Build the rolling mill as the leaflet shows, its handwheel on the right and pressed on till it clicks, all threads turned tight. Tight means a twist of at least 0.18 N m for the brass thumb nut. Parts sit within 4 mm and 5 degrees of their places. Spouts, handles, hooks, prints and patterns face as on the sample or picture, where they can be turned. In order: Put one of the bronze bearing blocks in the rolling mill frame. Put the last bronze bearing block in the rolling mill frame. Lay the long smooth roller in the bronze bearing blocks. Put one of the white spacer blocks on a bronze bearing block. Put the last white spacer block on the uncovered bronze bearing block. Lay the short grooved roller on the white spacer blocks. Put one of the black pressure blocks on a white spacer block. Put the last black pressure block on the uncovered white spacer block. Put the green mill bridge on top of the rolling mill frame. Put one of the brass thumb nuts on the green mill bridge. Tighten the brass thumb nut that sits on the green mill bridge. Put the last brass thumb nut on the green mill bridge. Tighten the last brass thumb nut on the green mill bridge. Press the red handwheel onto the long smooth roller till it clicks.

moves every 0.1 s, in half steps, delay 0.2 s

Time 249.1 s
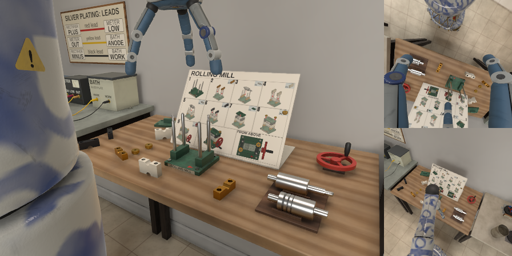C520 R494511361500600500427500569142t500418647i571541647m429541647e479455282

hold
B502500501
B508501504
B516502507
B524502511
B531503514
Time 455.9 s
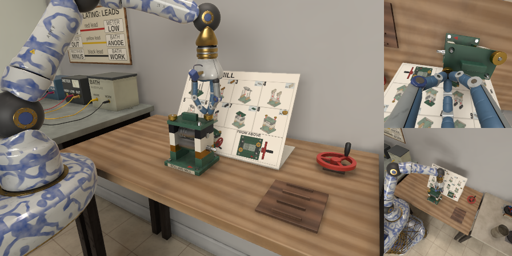C520 R511551433500600502440499580005t500490646i509505647m491505646e432471425

R500512500500592502500i501501500e497514528
R500512500500604502500t500500501e499518530
R500512500500606502500m500501501e499518532
R500512500500608502500i501501501m500500501e499520532
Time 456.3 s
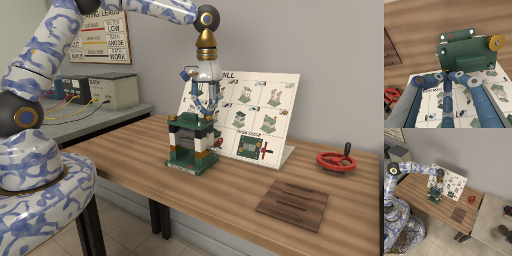C520 R511552433500600502482498598004t500490646i508505646m491505646e431472428

R500512502500608502500t500498501e501522532
R500512502500608502500e501524532
R500512502500608502500m499499501e501524532
R500512500500606502500t500498502i501501501e501526532
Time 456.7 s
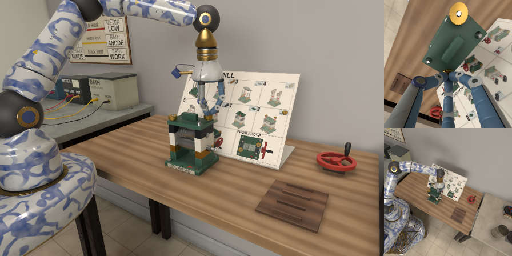C520 R511552433500600501556499583004t500491646i509505646m492506646e431476434

R500512500502608502500e503528532
R500512500502608502500t500497502m498499501e503530532
R500512502500608502500e503530532
R500512502500606502500e503530530
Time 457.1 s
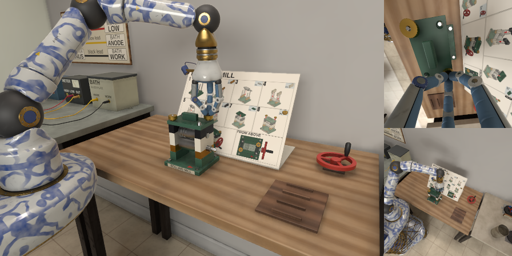C520 R511552433500600502598499520003t500491646i509505647m492506646e430480440

R500512502500608502500m497499501e503532530
R500512502500608502500t500496501e505534528
R500512502500608502500i501502501m497498501e503534528
R500510502500608500500e503534526
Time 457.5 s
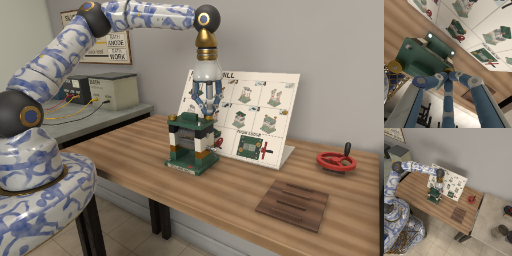C520 R510552433500600501585501447003t500491646i509505646m492506646e431486446

R500510502500608500500t500496502m496499502e504534524
R500510502500608502500e506534522
R502510502502608502500i501503502e506534522
R502510502500606500500e506532520
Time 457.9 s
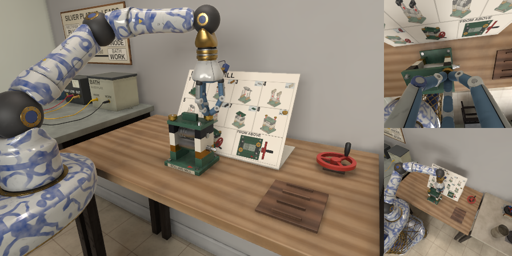C520 R510552433500600501523501403004t500490646i509504646m492505646e432492451

R502510502500608500500i501503502e504532518
R502510502500608502500i502504502e506534516
R502508502500604502500e508532514
R502498502500582500500m496500501e506520510
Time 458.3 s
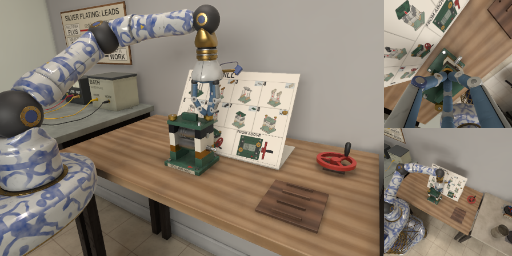C520 R510552433500600501449501414004t500489647i508504647m491504647e433498454

R502490502500556500500m496500501
R500488500500528500500t500500501m499501501
Rt500502499i500499499m502501499
Rt500503499i499498499m503501499
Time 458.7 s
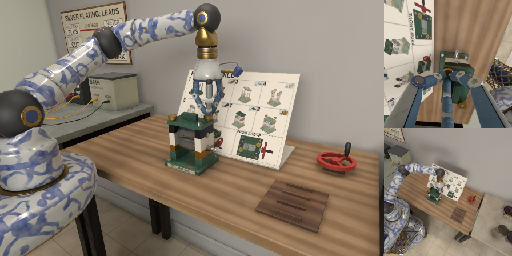C520 R511551433500600501413500450010t500486648i510508648m488504648e434502456

Ri499498499
R500500502500492500500t500501499
R500500500500454500500
R500500500500414498500e494480492
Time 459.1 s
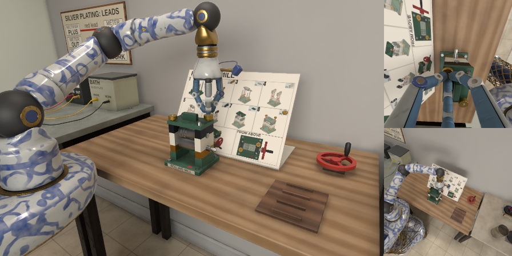C520 R510550433500600501413500451006t500489647i509506647m490506647e434502456

R500500500500394498500
R500500500500388498500e494474486
R500500500500388498500
R500500500500388498500
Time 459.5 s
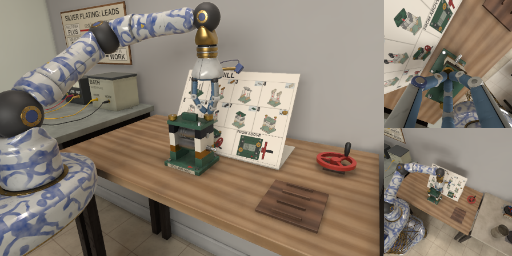C520 R510551434500600501457501410006t500490646i509506647m490506647e433498454

R500500500500388500500e494470482
R500500498500388500500
R500500500500388498500e494472480
R500500500500388498500
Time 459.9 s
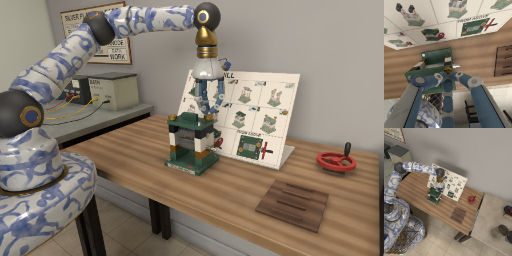C520 R510551433499600501537502407006t500490646i509506647m490506647e432491450

R500500500500390498500
R500500500500388498500e496472476
R498500500500388498500
R500500500498388498500
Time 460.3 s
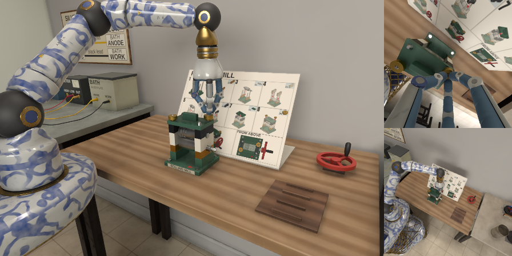C520 R511551433500600502593501464006t500490646i509506647m490506647e431485445

R500500500500390498500e499476472
R500500500500390500500
R500500500500390500500
R500500500500388498500e501478472
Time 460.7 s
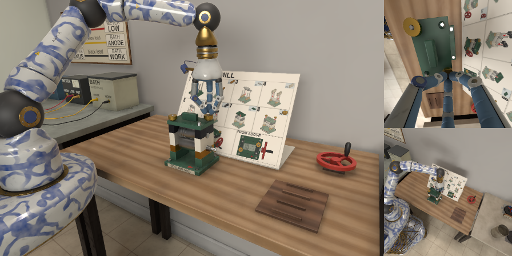C520 R510551433500600502590499543006t500490646i509506647m490506647e430479440

R498500500500390498500
R500500502500388498500
R500500500500388498500e503484472
R500500500500388498500
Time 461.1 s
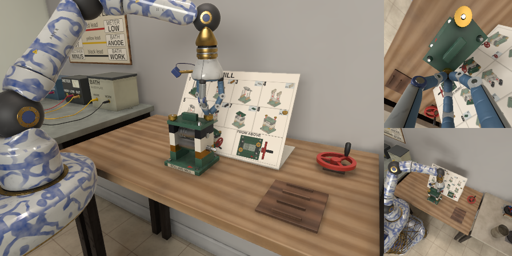C520 R510551434500600501530499595006t500490646i509506647m490506647e431475433

R500500502500390498500
R500500500500400498500
R500510500500452500500
R500516500500510500500e502508512
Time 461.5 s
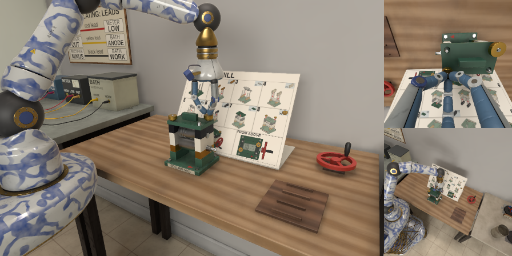C520 R511551433500600501451499587006t500490646i509506647m490506647e432471427

R500514500500560500500e498512524
R500512500500590502500m500499500e497514528
R500512500500604502500e499518530
R500512500500608502500m501499500e499520532
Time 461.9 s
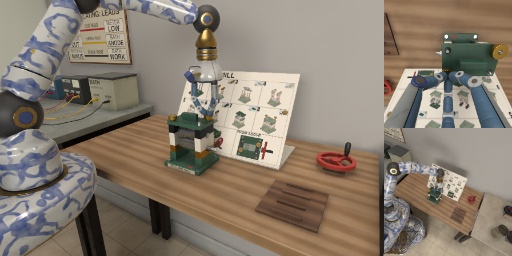C520 R510552433500600502464499593005t500490646i509505646m491506647e432471427

R500512500500608502500e499520532
R500512500500608502500t500500501i501500500e501522532
R500512498500608504500e501524532
R500512500500608504500e501526534
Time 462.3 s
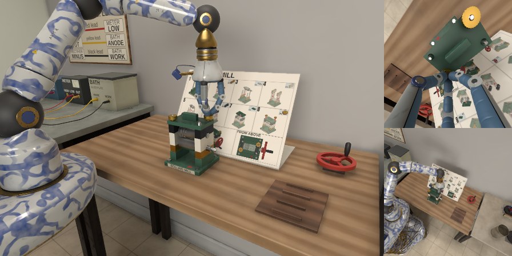C520 R511552434501600502538498592005t500490646i509505646m491506647e431474433

R498512500500606502500m500498500e501526534
R498512500500608502500m500497500
R500512502500610502500t500498501m499497500
R500512502500608502500
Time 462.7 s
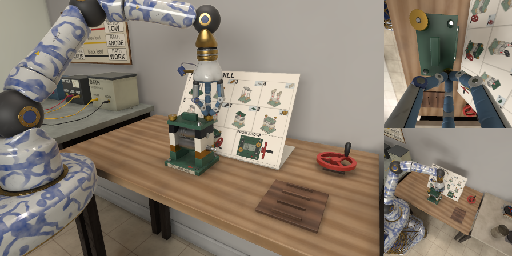C520 R511552433500600501592499539004t500491646i509505646m492507646e431479439

R500512502500606502500e503532532
R500510502500608502500i499500501e503536534
R500510502500608502500t500497502m498498501e503534530
R500510500500608500500m498499501e503534528
